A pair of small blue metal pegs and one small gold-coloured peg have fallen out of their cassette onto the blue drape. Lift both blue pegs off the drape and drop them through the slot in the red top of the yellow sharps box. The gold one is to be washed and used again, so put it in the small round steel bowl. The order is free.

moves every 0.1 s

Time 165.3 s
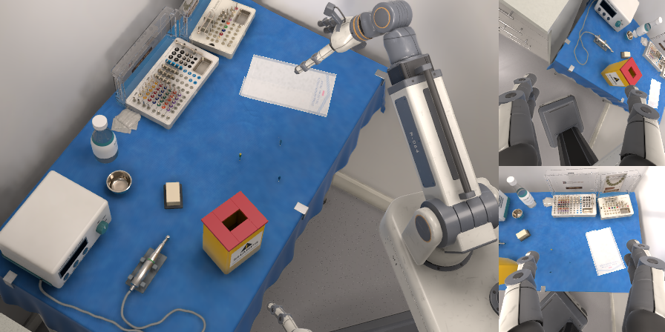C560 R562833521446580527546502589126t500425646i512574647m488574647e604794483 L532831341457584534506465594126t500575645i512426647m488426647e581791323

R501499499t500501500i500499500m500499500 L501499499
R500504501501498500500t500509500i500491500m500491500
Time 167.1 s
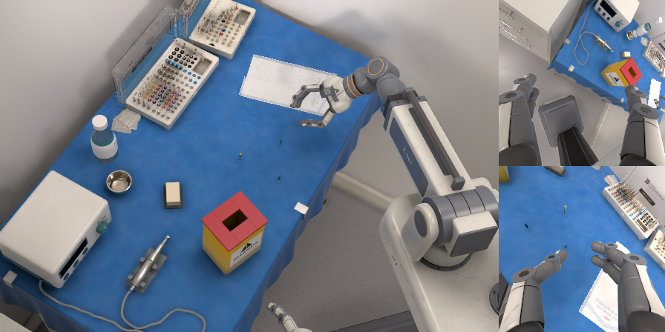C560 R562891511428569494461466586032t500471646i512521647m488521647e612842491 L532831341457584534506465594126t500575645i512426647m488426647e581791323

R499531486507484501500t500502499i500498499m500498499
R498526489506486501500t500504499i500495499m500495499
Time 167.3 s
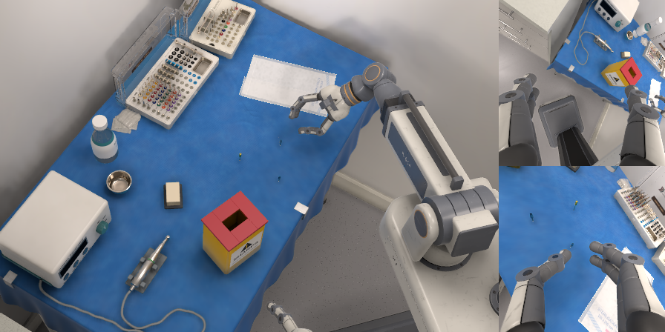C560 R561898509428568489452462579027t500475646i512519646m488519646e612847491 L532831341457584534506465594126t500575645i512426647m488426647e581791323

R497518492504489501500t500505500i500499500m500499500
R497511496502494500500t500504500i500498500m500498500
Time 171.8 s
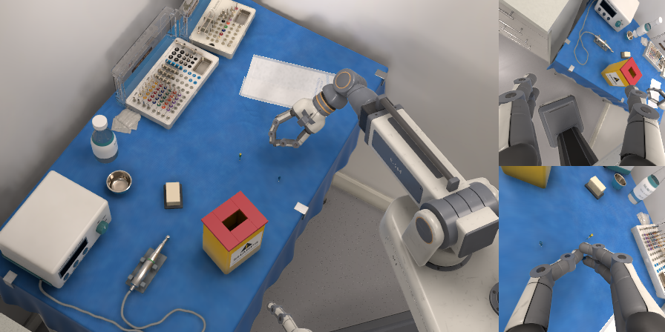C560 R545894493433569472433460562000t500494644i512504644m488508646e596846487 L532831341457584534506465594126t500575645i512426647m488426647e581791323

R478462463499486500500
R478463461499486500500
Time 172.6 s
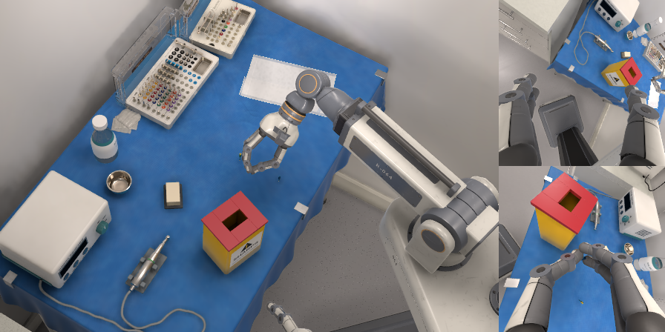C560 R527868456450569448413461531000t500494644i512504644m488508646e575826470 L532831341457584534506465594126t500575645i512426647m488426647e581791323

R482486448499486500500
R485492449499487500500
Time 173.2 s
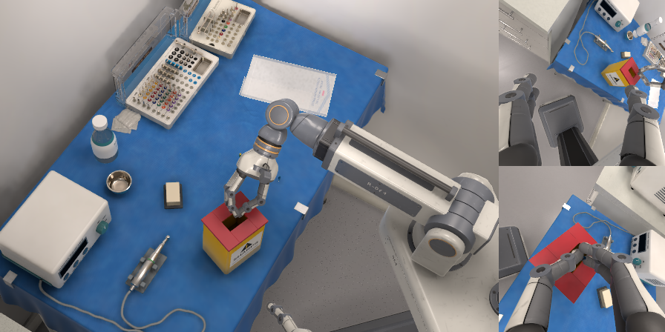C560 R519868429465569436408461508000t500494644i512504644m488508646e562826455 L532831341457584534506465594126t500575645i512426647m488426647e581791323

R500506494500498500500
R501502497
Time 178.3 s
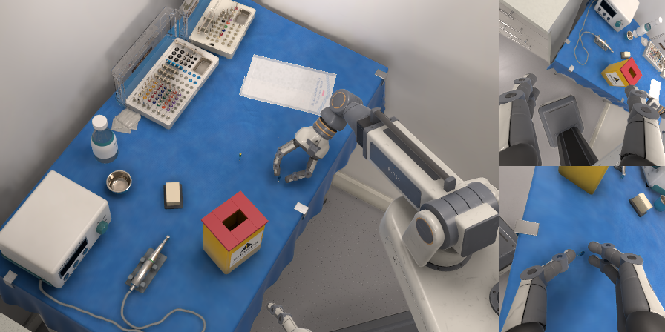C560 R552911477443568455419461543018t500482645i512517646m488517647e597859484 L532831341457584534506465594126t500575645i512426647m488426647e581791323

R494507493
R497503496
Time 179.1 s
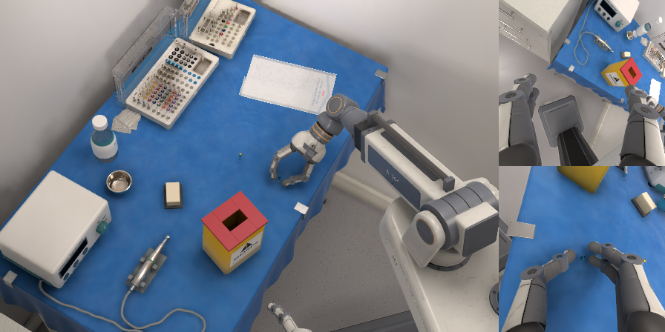C560 R550913476443568455419460543017t500483645i512517646m488517647e596861483 L532831341457584534506465594126t500575645i512426647m488426647e581791323

Rt500505500i500496500m500495500
Rt500504500i500496500m500495500
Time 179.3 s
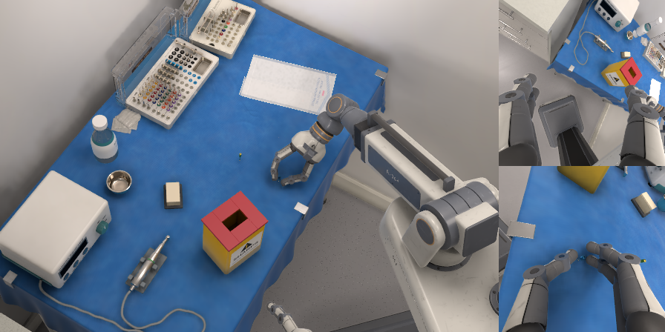C560 R550913476443568455419460543011t500486645i512514646m488513647e596861483 L532831341457584534506465594126t500575645i512426647m488426647e581791323

Rt500504500i500496500m500495500
Rt500504500i500496500m500495500
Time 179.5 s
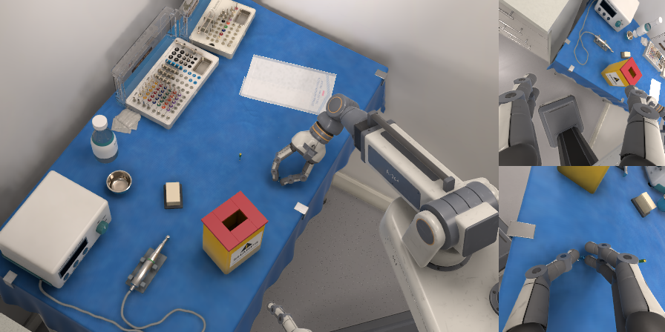C560 R550913476443568455419460543006t500488645i512512646m488510647e596861483 L532831341457584534506465594126t500575645i512426647m488426647e581791323

Rt500504500i500496500m500494500
Rt500504500i500496500
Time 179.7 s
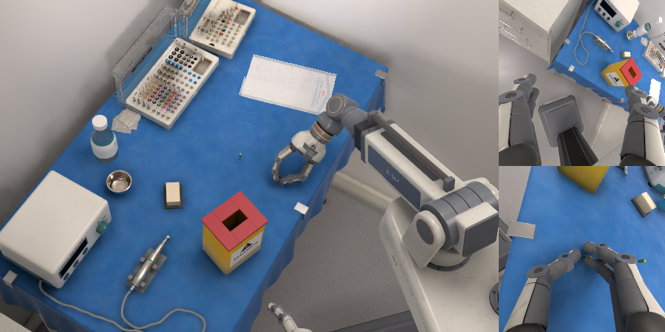C560 R550913476443568455419460543001t500490645i512510646m488508647e596861483 L532831341457584534506465594126t500575645i512426647m488426647e581791323

Rt500499500i500496500m500499499
Rt500501500i500498500m500497499
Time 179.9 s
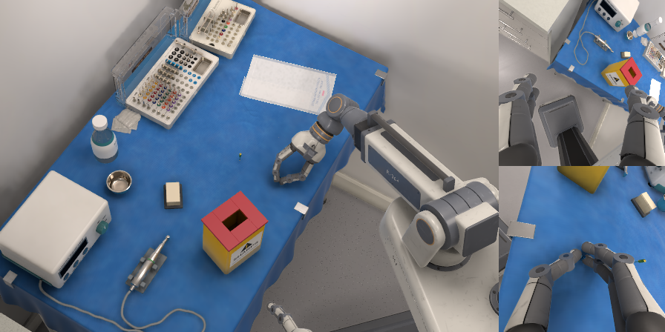C560 R550913476443568455419460543000t500491646i512507646m488508648e596861483 L532831341457584534506465594126t500575645i512426647m488426647e581791323

Rt500504498i500499499m500495498
Rt500508497i500497498m500493497
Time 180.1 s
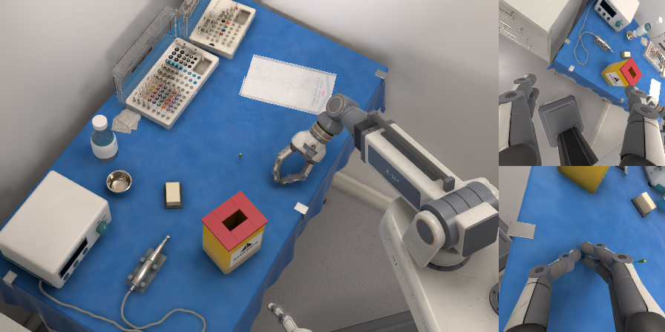C560 R550913476443568455419460543000t500491646i512506646m488507647e596861483 L532831341457584534506465594126t500575645i512426647m488426647e581791323

Rt500509496i500496498m500491497
R499493499m500491496
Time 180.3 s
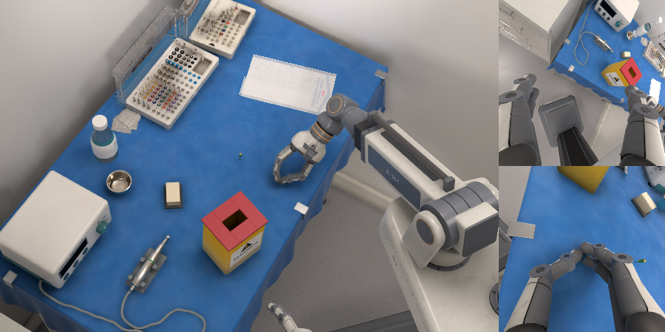C560 R550913476443568455419460543000t500493645i512504645m488507647e596861483 L532831341457584534506465594126t500575645i512426647m488426647e581791323

R497484497500498500500
R494473494500496500500i500498499m500490496
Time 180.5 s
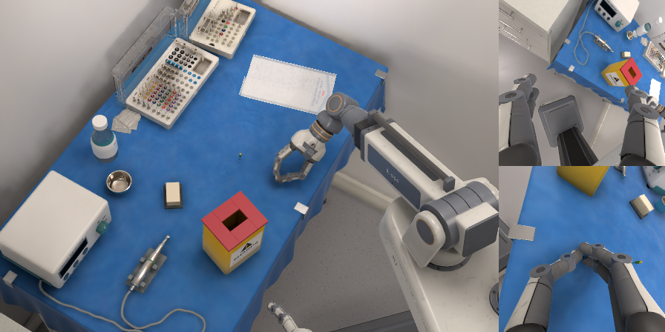C560 R550910476443568454419461543000t500493645i512504645m488507647e595859482 L532831341457584534506465594126t500575645i512426647m488426647e581791323

R490463491500494500500
R486456487500493500500
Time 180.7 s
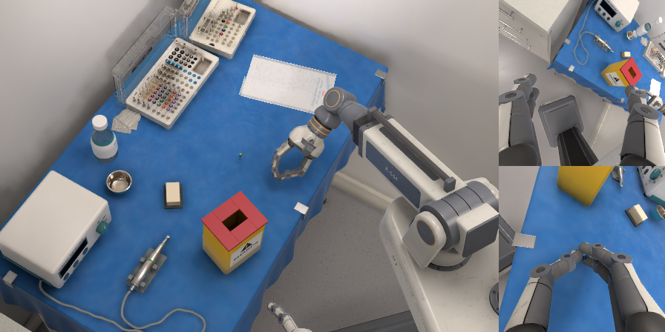C560 R548903474445568452417461539000t500493645i512503645m488507647e593853482 L532831341457584534506465594126t500575645i512426647m488426647e581791323

R483453483500493500500
R481453479499493501500
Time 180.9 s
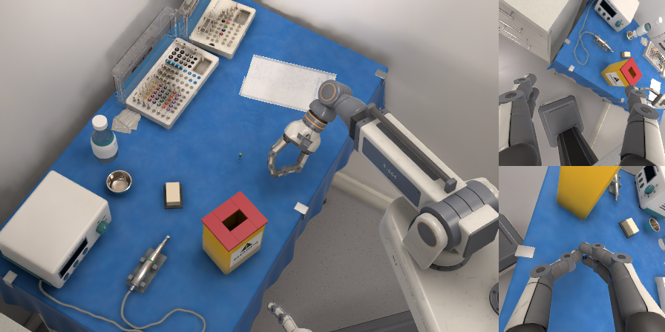C560 R544894471448569450415461535000t500493645i512503644m488507647e589845480 L532831341457584534506465594126t500575645i512426647m488426647e581791323

R480455476499493501500
R479458473499492500500
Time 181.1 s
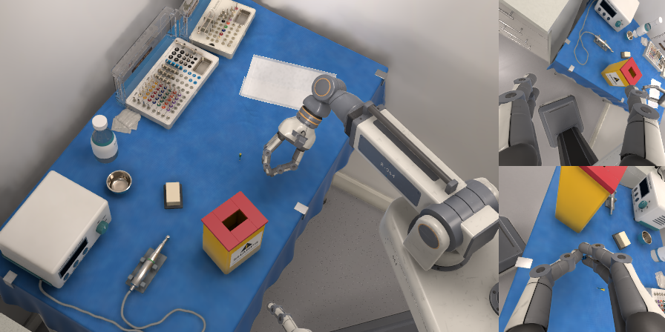C560 R540884466450568447413461531000t500493645i512503644m488507647e585838478 L532831341457584534506465594126t500575645i512426647m488426647e581791323

R478460469500492500500
R477464466500492501500
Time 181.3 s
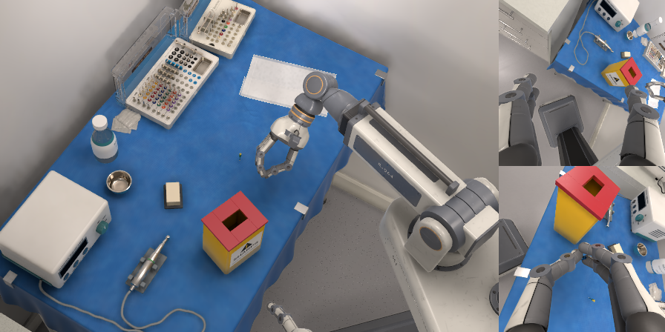C560 R535876460454569444411461525000t500493645i512503644m488507647e580832474 L532831341457584534506465594126t500575645i512426647m488426647e581791323

R477468463499493501500
R477473460499493500500
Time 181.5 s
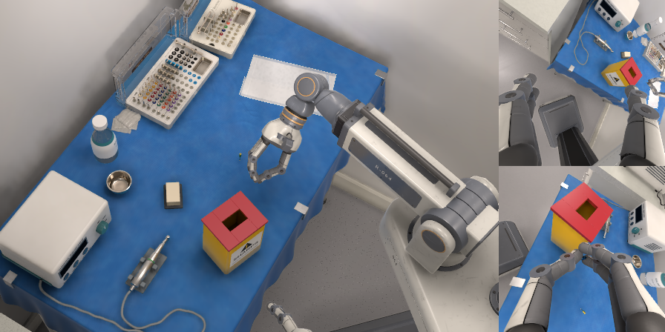C560 R530869452457569442410461521000t500493645i512503644m488507647e575827469 L532831341457584534506465594126t500575645i512426647m488426647e581791323

R477479456499492500500
R479489456499492501500
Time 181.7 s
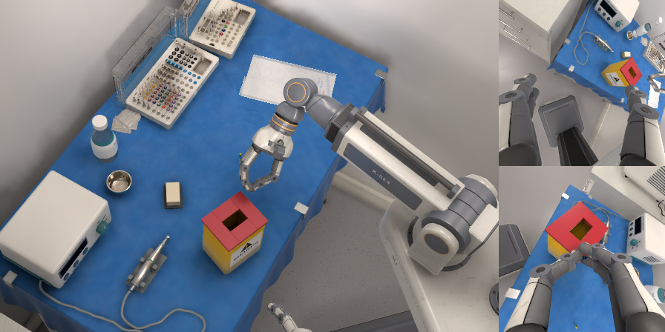C560 R525865443461569439409462515000t500493645i512503644m488507647e569823464 L532831341457584534506465594126t500575645i512426647m488426647e581791323

R482501458499494501500
R487509467500495500500
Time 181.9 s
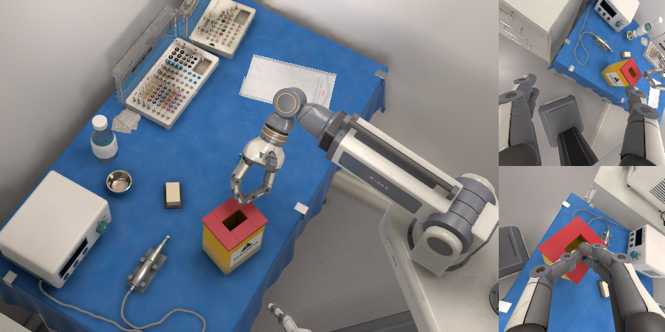C560 R521865434463569437409461511000t500493645i512503644m488507647e565823458 L532831341457584534506465594126t500575645i512426647m488426647e581791323

R492513479500496500500
R496511490
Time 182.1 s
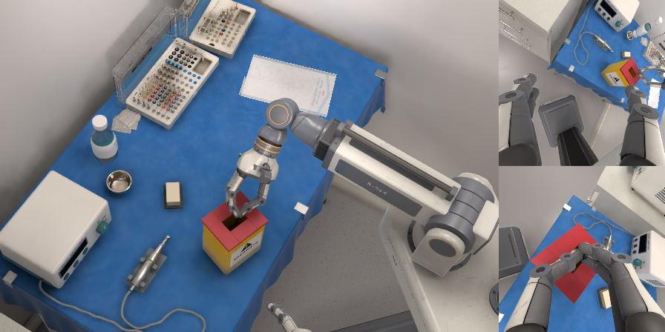C560 R519868429466569436408462508000t500493645i512503644m488507647e562825455 L532831341457584534506465594126t500575645i512426647m488426647e581791323

R499507495499499501500
hold
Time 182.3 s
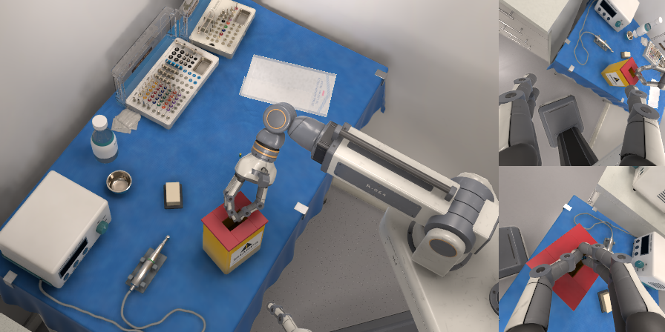C560 R519870428466568435408461508000t500493645i512503644m488507647e562827454 L532831341457584534506465594126t500575645i512426647m488426647e581791323

hold
hold
hold
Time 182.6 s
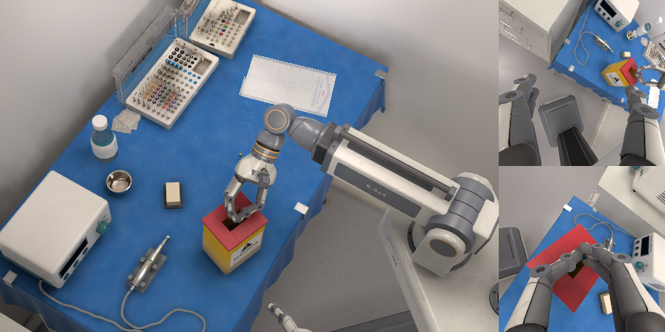C560 R519870428466568435408461508000t500493645i512503644m488507647e562827454 L532831341457584534506465594126t500575645i512426647m488426647e581791323

hold
hold
R501499500
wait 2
Rt500503499i500499500m500495498
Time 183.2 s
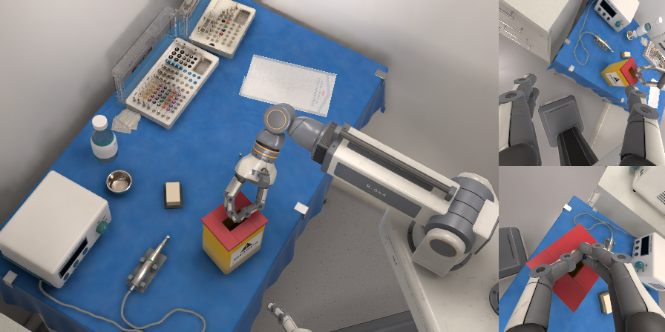C560 R519870428466568435408461508000t500493645i512503644m488507647e562827454 L532831341457584534506465594126t500575645i512426647m488426647e581791323

Rt500500501i500499500m500499500
Rt500498500i500502500m500501500
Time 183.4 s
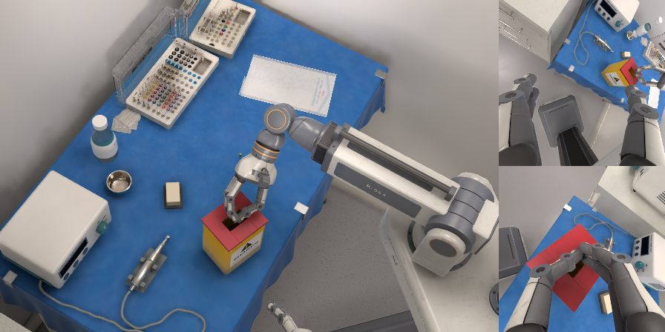C560 R519870428466568435408461508000t500492645i512503645m488507648e562828454 L532831341457584534506465594126t500575645i512426647m488426647e581791323

Rt500498500i500503500m500503500
Rt500497499i500505500m500504499
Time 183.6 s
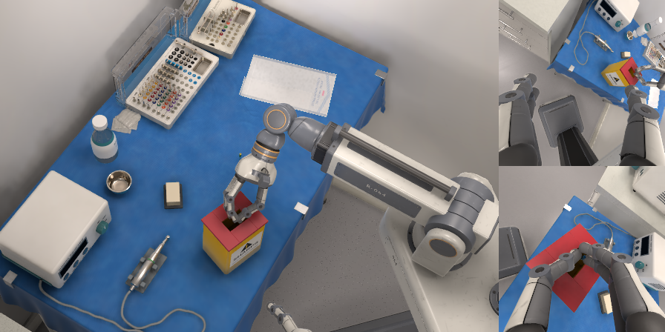C560 R519870428466568435408461508000t500491645i512505645m488509648e562828454 L532831341457584534506465594126t500575645i512426647m488426647e581791323

Rt500492500i500509501m500510499
Rt500492500i500510501
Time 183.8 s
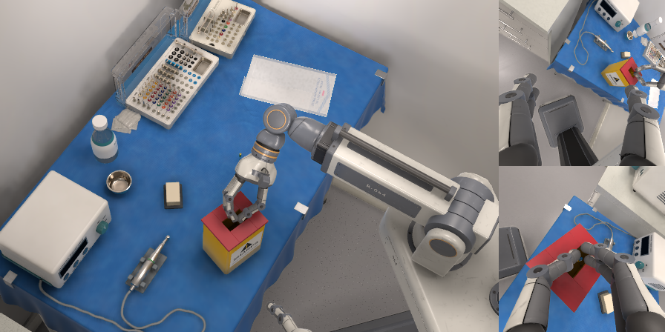C560 R519870428466568435408461508005t500488645i512508645m488512647e562828454 L532831341457584534506465594126t500575645i512426647m488426647e581791323

Ri500508501m500506499
Ri500505501m500502500
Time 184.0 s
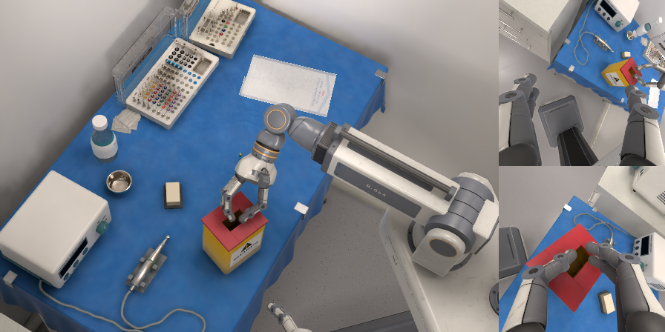C560 R519870428466568435408461508016t500483645i512514646m488517647e562827454 L532831341457584534506465594126t500575645i512426647m488426647e581791323

Ri500503501
hold
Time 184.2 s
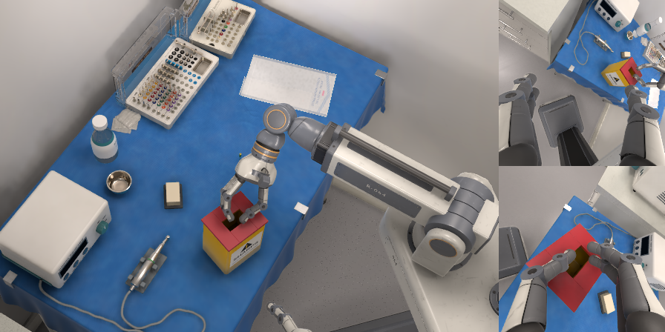C560 R519870428466568435408461508018t500482645i512516646m488518647e562827454 L532831341457584534506465594126t500575645i512426647m488426647e581791323

hold
hold
